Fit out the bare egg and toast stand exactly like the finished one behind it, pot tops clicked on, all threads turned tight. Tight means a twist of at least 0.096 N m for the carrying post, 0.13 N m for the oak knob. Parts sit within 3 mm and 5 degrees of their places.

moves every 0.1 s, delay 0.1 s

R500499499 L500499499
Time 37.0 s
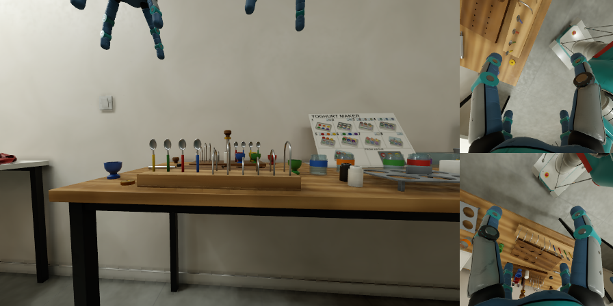C502 R525445308499600500409499542126t500427623i572500623m500572623r428500623e556417248 L454449327501600500591499459126t500573623i573500623m500427623r427500623e395424294 E524503

R499497499 L500497499
R499492498e506500506 L499492498e499501506
R499487498e510498509 L499487498e499499510
R500482499501500500500e508494509 L499483499501500500500e499493509
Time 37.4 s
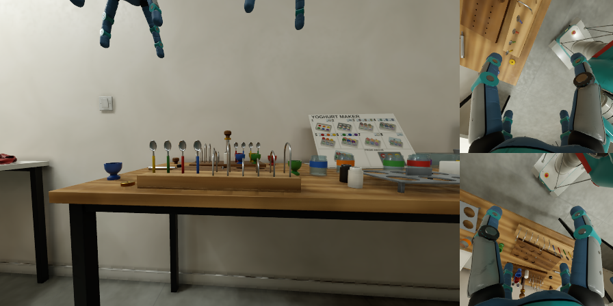C502 R525444308499600500409499541126t500427623i572500623m500572623r428500623e557419249 L454448326501600500591499459126t500573623i573500623m500427623r427500623e395426295 E524503

R499478499e503492508 L499478499e500488506
R499473498e498490507 L499474499e502485506
R500472499e494488505 L500472499e503484506
R500475500e495486503 L500475499e502482503
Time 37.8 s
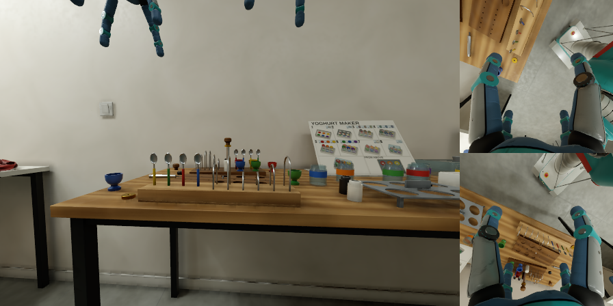C502 R525443308499600501409499541126t500427623i572500623m500572623r428500623e558424253 L454447326501600501591499459126t500573623i573500623m500427623r427500623e395430299 E524503

R499477499e495484501 L500477499e501479499
R499479499e497482499 L500479499e500480499
R500479499e497481498 L500478499e500480499
R500478500e495480497 L500478499e500479498
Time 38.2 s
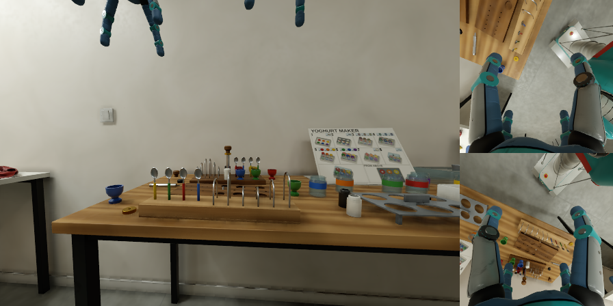C502 R525443308499600501409499541126t500427623i572500623m500572623r428500623e556427253 L454448327501600501591499459126t500573623i573500623m500427623r427500623e396431299 E524503

R500477499e493479497 L500477499e500478498
R500478499e496480498 L499479499e500480499
R500479499e496480498 L499479499e500480499
R500480500e496481498 L500479500e500481499
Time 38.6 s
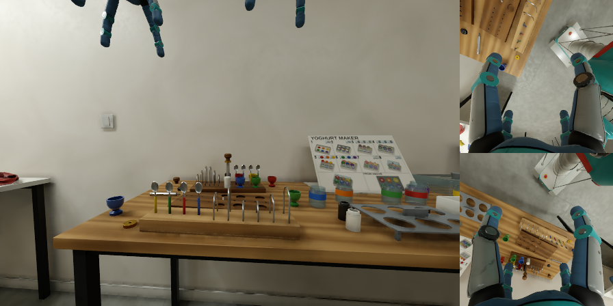C502 R525444308499600501409499541126t500427623i572500623m500572623r428500623e554427252 L454448327501600501591499459126t500573623i573500623m500427623r427500623e396431299 E524503

R499479500e494481498 L500479500e501480499
R499480500e497481499 L500480499e500481500
R500479499e496480498 L500479499e500480500
R500479499e495481498 L500479500e501480499
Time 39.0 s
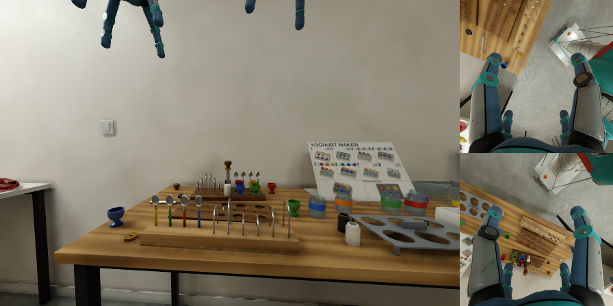C502 R525444308499600501409499541126t500427623i572500623m500572623r428500623e552428252 L454448327501600501591499459126t500573623i573500623m500427623r427500623e397432299 E524503

R500480499e496482499 L500480500e500481500
R499481500e496482499 L499481499e500482500
R500480500e496482499 L500480499e500481500
R500480499e497482499 L500481499e500481500
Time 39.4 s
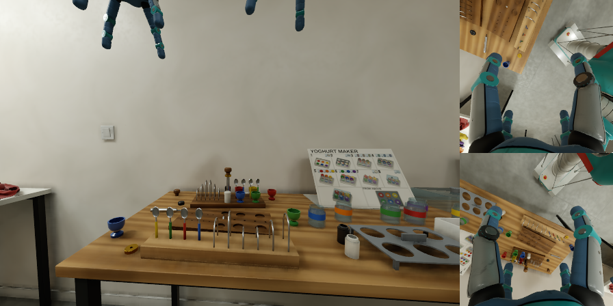C502 R525445309500600501409499541126t500427623i572500623m500572623r428500623e550428251 L454448327501600501591499459126t500573623i573500623m500427623r427500623e397432298 E524503

R500482499e499483500 L500482499e500483501
R500486500e505484502 L500485500e499486503
R500491500499500500500e509486502 L500490500e498489502
hold
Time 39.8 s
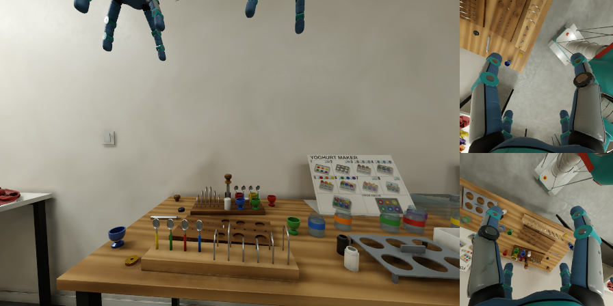C502 R526446309500600500409499541126t500427623i572500623m500572623r428500623e550429251 L454450328501600501591499459126t500573623i573500623m500427623r427500623e397433299 E524503

hold
R499498499
hold
hold
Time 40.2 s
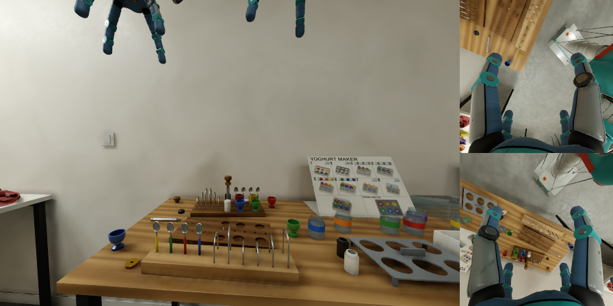C502 R526447309499600500409500541126t500427623i572500623m500572623r428500623e551429251 L454451328501600501591499459126t500573623i573500623m500427623r427500623e397432299 E524503

E499503
E491522
E478551
E465580
E459593
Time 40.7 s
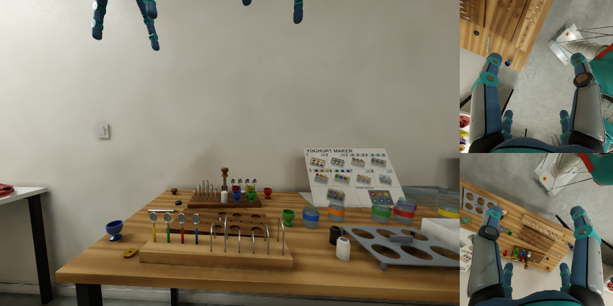C507 R523445309500600500408500538126t500427623i572500623m500572623r428500623e550427253 L451449326501600501592499462126t500573623i573500623m500427623r427500623e394430295 E522508

E463584
E476555
hold
hold
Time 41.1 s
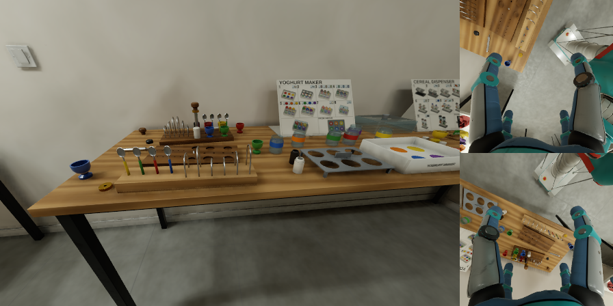C527 R510437312500600500403500523126t500427623i572500623m500572623r428500623e545418260 L436441317501600501597499477126t500573623i573500623m500427623r427500623e385422278 E513528

hold
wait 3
E498500
E483498
E455493
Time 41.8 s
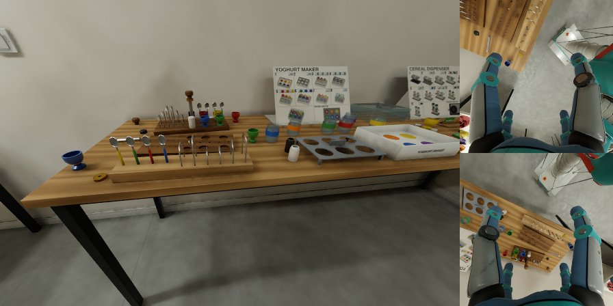C529 R508436313500600500402500522126t500427623i572500623m500572623r428500623e545418261 L435440316501600501598499478126t500573623i573500623m500427623r427500623e384421277 E512530

E421488
L500499499 E391483
E372481
E368480
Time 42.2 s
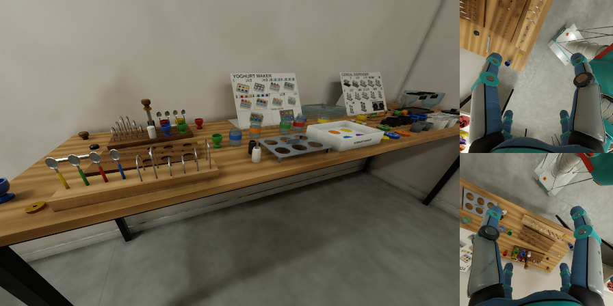C527 R485437312500600499400500495126t500427623i572500623m500572623r428500623e534419272 L413441295501600501600499506126t500573623i573500623m500427623r427500623e375422243 E496528

E380482
E405485
E441491
hold
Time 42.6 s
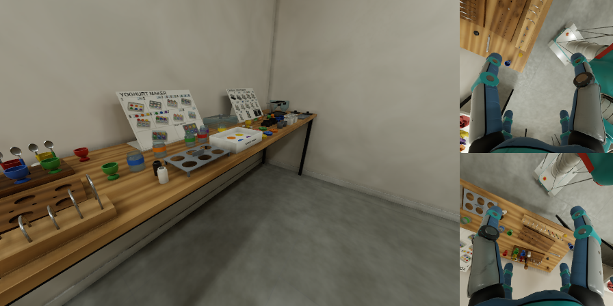C522 R444439293500600499417500445126t500427623i572500623m500572623r428500623e506420284 L390443242500600501583499555126t500573623i573500623m500427623r427500623e384424178 E466523

hold
hold
hold
hold
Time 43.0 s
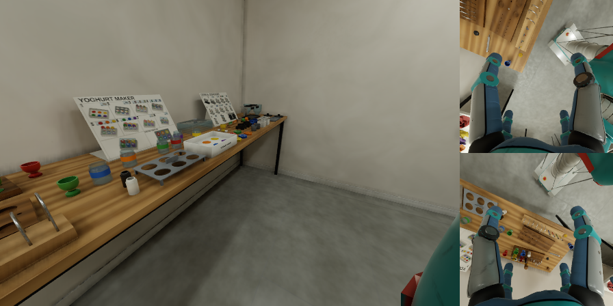C521 R437439287500600499423500437126t500427623i572500623m500572623r428500623e500421284 L389443231500600501577499563126t500573623i573500623m500427623r427500623e389425167 E460522

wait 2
B508500499
B522500498
B536500497
L496501505499500499500 B546500495
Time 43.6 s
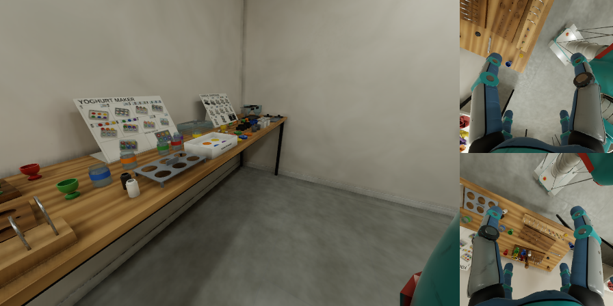C521 R438439286500600500423500437126t500427623i572500623m500572623r428500623e499421285 L389443231499600502577499563126t500573623i573500623m500427623r427500623e388425168 E460522

B551500494
B549499494
B542499495
B530499500
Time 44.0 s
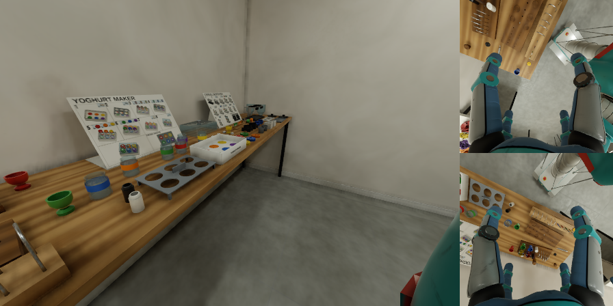C521 R437439287500600499423500437126t500427623i572500623m500572623r428500623e501421283 L389443231501600501577499563126t500573623i573500623m500427623r427500623e390424166 E460522

hold
hold
hold
hold
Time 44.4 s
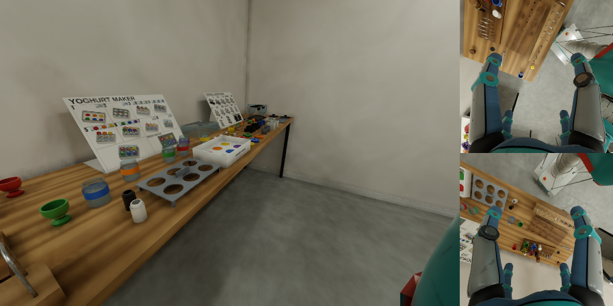C521 R437439287500600499423500437126t500427623i572500623m500572623r428500623e501421284 L389443231500600501577499563126t500573623i573500623m500427623r427500623e389424167 E460522

hold
hold
R502498497
hold
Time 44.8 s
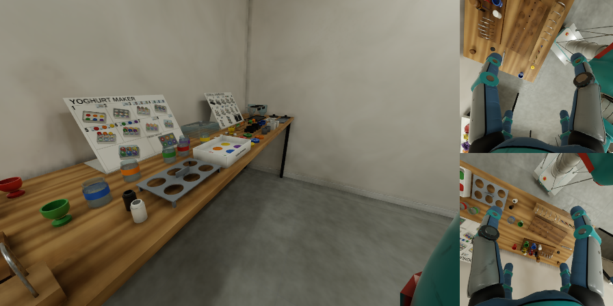C521 R437439287500600499423500437126t500427623i572500623m500572623r428500623e501421284 L389443231501600501577499563126t500573623i573500623m500427623r427500623e389424167 E460522

hold
hold
E502500
E516502
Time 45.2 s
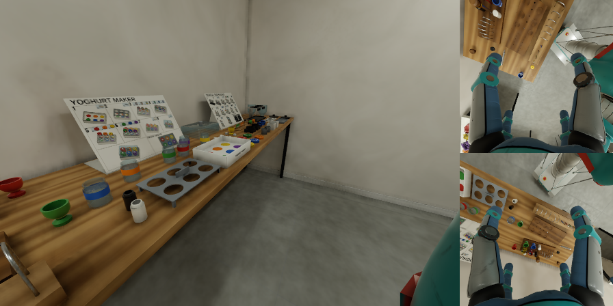C521 R437439287500600499423500437126t500427623i572500623m500572623r428500623e500421284 L389443231500600501577499563126t500573623i573500623m500427623r427500623e389424167 E460522

E543505
E577509
E609513
E632517
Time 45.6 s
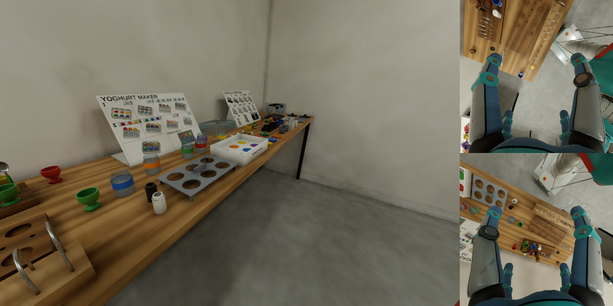C522 R447439295500600499414500449126t500427623i572500623m500572623r428500623e509420283 L391443247501600501586499551126t500573623i573500623m500427623r427500623e381424184 E469523

E644518
E642518
E628516
E603513
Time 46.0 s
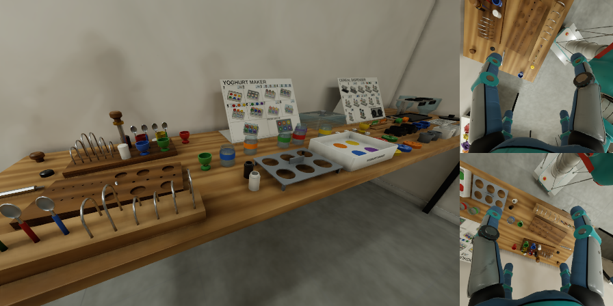C526 R494437313500600500400500505126t500427623i572500623m500572623r428500623e539419268 L421441304501600500600499495126t500573623i573500623m500427623r427500623e378422257 E502527

E568509
hold
hold
hold
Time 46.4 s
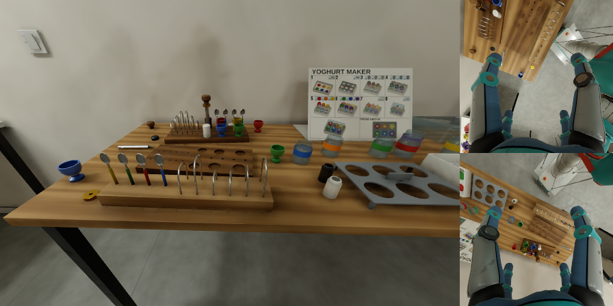C529 R525436309499600500408500540126t500427623i572500623m500572623r428500623e551418252 L453440327501600500592499460126t500573623i573500623m500427623r427500623e396421298 E523530

hold
hold
hold
R500499499t500501500i499500500m500499500r501500500 L499499499t500499500i499500500m500501500r501500500
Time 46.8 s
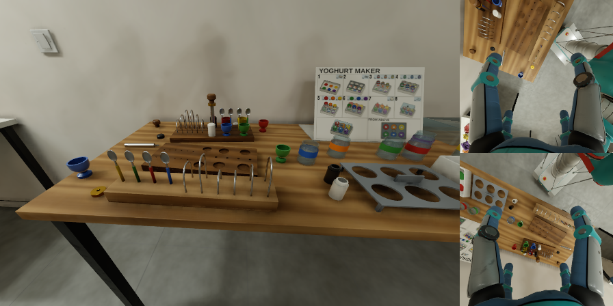C529 R526436309499600500409500542126t500427623i572500623m500572623r428500623e551418251 L455440328501600500591499458126t500573623i573500623m500427623r427500623e397421300 E524530

R503502498t500509500i491500500m500491500r509500500 L497504501500501500500t500491500i491500500m500509500r509500500
R507507495t500512500i488500500m500488500r512500500 L494510503500502500500t500488500i488500500m500512500r512500500
R514515491t500511500i489500500m500489500r511500500 L489520507500503500500t500489500i489500500m500511500r511500500
R521523488t500508499i490500499m500490499r510500499 L484530511500504500500t500492500i489500500m500511500r511500500
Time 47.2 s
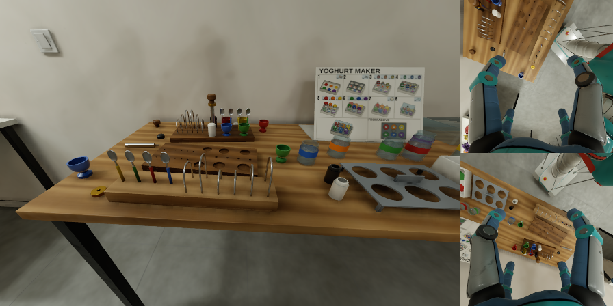C529 R527438308500600500409500542116t500435624i565500624m500565624r435500624e556416251 L453442329501600500590499457117t500565624i565500624m500435624r435500624e396423300 E524530

R527530484t500506500i490500500m500490500r510500500 L480538513500505500500t500494500i489500500m500511500r511500500
R529533482t500505500i489500500m500489500r511500500e554502486 L478542515500506500500t500495500i489500500m500511500r511500500
R530534481t500506500i488500500m500488500r512500500e548504485 L477544515500506500500t500495500i489500500m500511500r511500500
R531535481500499500500t500507500i489500500m500489500r511500500e545508485 L477544514500506500500t500494500i489500500m500511500r511500500
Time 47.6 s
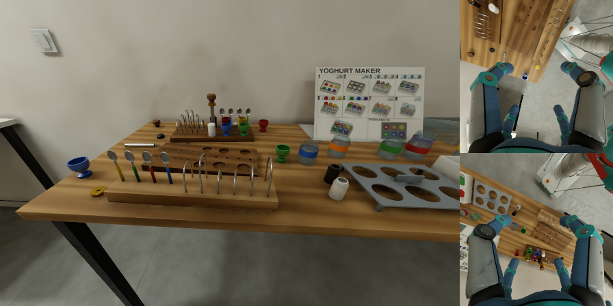C529 R538450302500600500409500542095t500444623i553500623m500553623r447500623e579416246 L445458334501600500587499451095t500556624i552500623m500448623r448500623e387431299 E524530

R531536482t500508500i489500500m500489500r511500500e542511485 L476544513500507500500t500492500i489500500m500511500r511500500
R531535483t500508500i495500500m500495500r505500500e538512484 L476544512500507500500t500492500i495500500m500505500r505500500
R531535482500500500500t500508500i495500500m500495500r505500500 L476545510500506500500t500491500i495500500m500505500r505500500
R531535482t500508500i496500500m500496500r504500500 L475545508500506500500t500492500
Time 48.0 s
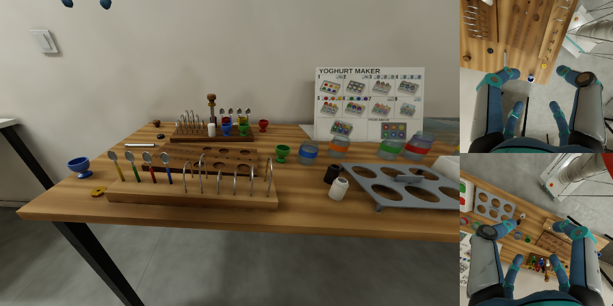C529 R552467294499600500409499541075t500453623i541500623m500541623r459500623e597420239 L435478341500600500582499442075t500548624i541500624m500459624r459500624e379438296 E524530

R531535482t500502500i495500499m500495499r505500499 L474545506500506500500t500499499i494500499m500506499r506500499
R531535482t500510498i481500495m500481495r519500495 L474544505500506500500t500491498i481500495m500519495r519500495
R531535482t500502499i497500499m500497499r503500499e526514480 L474544502500506500500t500497499i496500499m500504499r504500499
R530535482t500512498i486500497m500486497r514500497 L474544500501506500500t500487498i487500497m500513497r513500497
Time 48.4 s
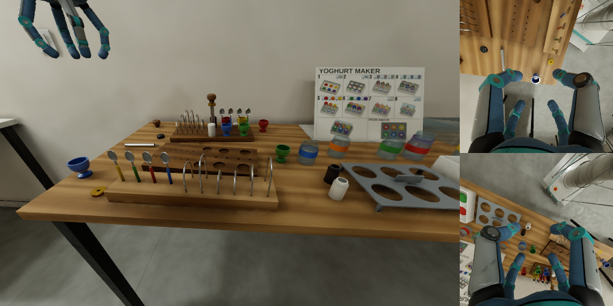C529 R565483286499600500409499541061t500460623i534500622m500534622r466500622e612428231 L424499344500600499576499435062t500541623i534500622m500466622r466500622e373444292 E524530

R530535482t500500501i508500502m500508502r492500502 L472544498501506500500t500500501i509500502m500491502r491500502
R531535482 L472544496500506500500
R532535483 L473544495500507499500
R531535483 L474544495500507500500
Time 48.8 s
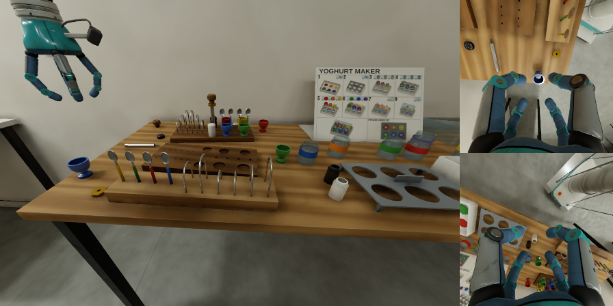C529 R578499279499600500409499541053t500465623i532500622m500532622r468500622e622435222 L412519344500600500570500428054t500535623i533500622m500467622r468500622e369448288 E524530

R531535482e515515477 L474545495500506500500
R530534483 L476545495500506500500
R527531484501499500500 L480542496501505500500
R524527486 L485537497501505500500e505504510
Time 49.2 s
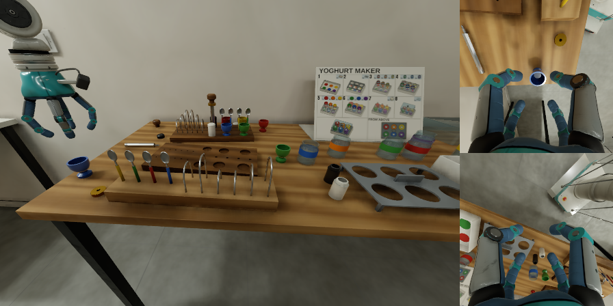C529 R592514271499600500409499541059t500464623i536500623m500536623r464500623e629442212 L401539342500600499562499422061t500537623i537500623m500463623r463500623e367451287 E524530

R517519490 L492527498e505503510
R510511494 L498516500
R504504497 L499508499
hold
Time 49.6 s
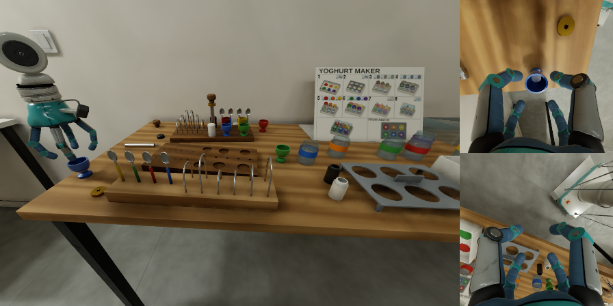C529 R599524267499600501409499541059t500464623i536500623m500536623r464500623e632446206 L397552341500600500559500419061t500537623i537500623m500463623r463500623e369453291 E524530

R500498499
hold
hold
hold
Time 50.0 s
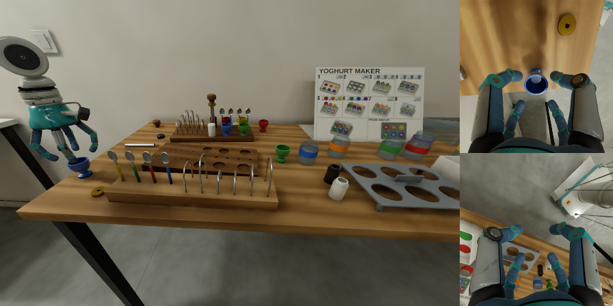C529 R600524266499600501409499541059t500464623i536500623m500536623r464500623e632446206 L397552341500600500559500419061t500537623i537500623m500463623r463500623e369453291 E524530

hold
R500498500
L500498500
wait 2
R499498499
hold
L499500499
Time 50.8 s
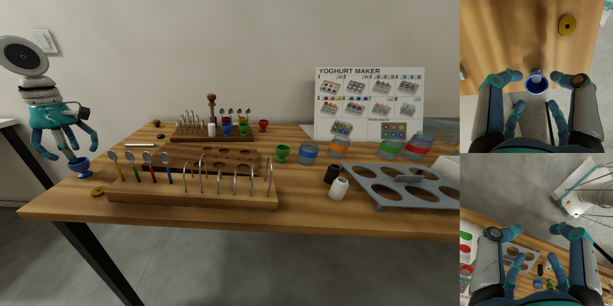C529 R600524266499600501409499541059t500464623i536500623m500536623r464500623e632446206 L397552341500600500559500419061t500537623i537500623m500463623r463500623e369453291 E524530

L497504499
L497509499
L498514500
L499515500t500498500i498500500m500502500r502500500
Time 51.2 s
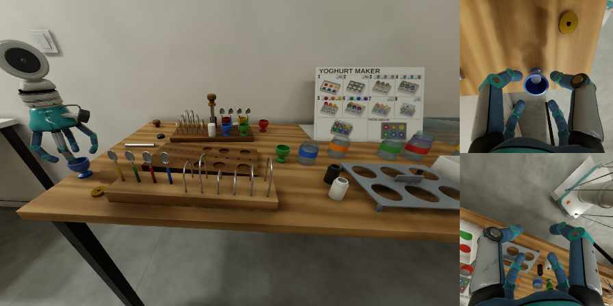C529 R600524266499600501409499541059t500464623i536500623m500536623r464500623e632446206 L396555341500600500559500419061t500537623i537500623m500463623r463500623e370455293 E524530

L499512500t500493498i490500498m500510498r510500498
L499506499t500498500i497500500m500503500r503500500
L500502499t500492499i489500498m500511498r511500498
Lt500501501i502500501m500498501r498500501
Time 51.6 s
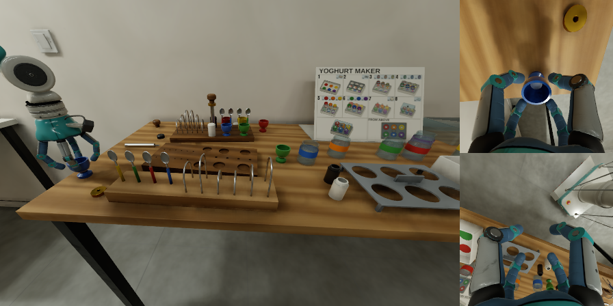C529 R600524266499600501409499541059t500464623i536500623m500536623r464500623e632446206 L396560341500600500559500419051t500533622i532500622m500468622r468500622e371456295 E524530

hold
Lt500497501i497500501m500503501r503500501
Lt500494500i496500500m500504500r504500500
Lt500495500
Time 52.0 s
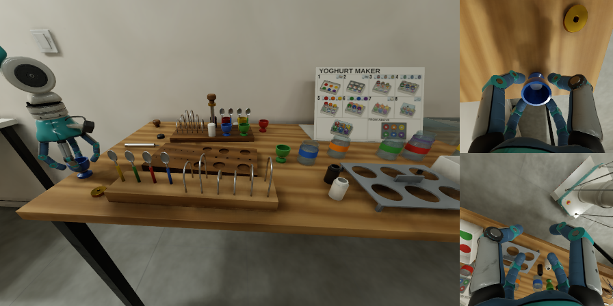C529 R600524266499600501409499541059t500464623i536500623m500536623r464500623e632446206 L396560341500600500559500419051t500532623i532500623m500468623r468500623e371456295 E524530

Lt500495500i495500500m500505500r505500500
Lt500497499i497500499m500503499r503500499
Lt500491497i488500496m500512496r512500496
Lt500485493i480500491m500520491r520500491
Lt500484493i477500490m500523490r523500490
